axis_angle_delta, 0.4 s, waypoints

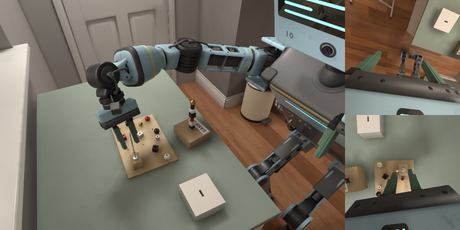R 688 -214 105, -5 42 -91, 99 12 -1, 30. L 420 206 278, 0 0 -100, 0 -100 0, 110. Base. Camera 778 251 617, -34 -66 -67, -88 48 -3

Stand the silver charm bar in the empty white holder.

right position: -0.1 1.6 -3.9
base: 0.0 0.0 0.0
